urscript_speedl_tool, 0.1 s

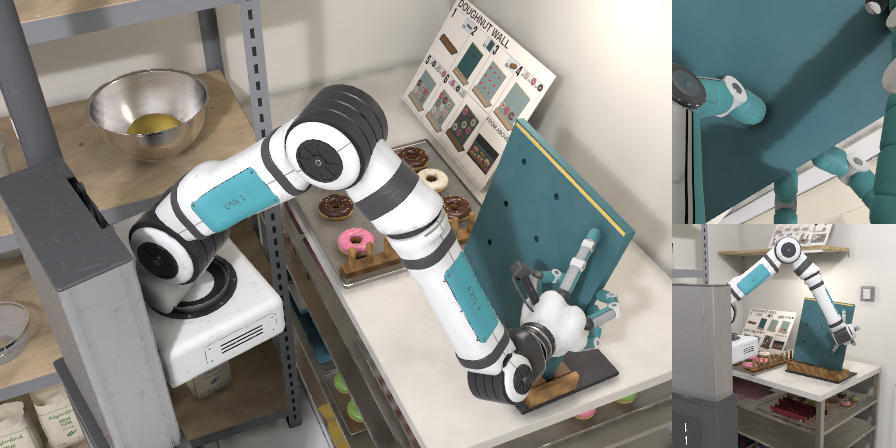R 361 914 866, 67 14 73, 70 21 -68, 43, tips 0 -33 136, 99 -36 139, 18 21 133, -15 23 132, -104 -35 137. Base. Camera 1146, -2 66 75, 100 3 0

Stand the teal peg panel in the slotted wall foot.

speedl(in_tool([-0.007, 0.014, -0.009, 0.00, 0.00, 0.00]), a=5)
rq_move(211)
set_thumb([0.000, 0.000, 0.000])
set_index([0.000, 0.000, 0.000])
set_middle([0.000, 0.000, 0.000])
set_ring([0.000, 0.000, 0.000])
set_little([0.000, 0.000, 0.000])
set_base([0.000, 0.000, 0.00])
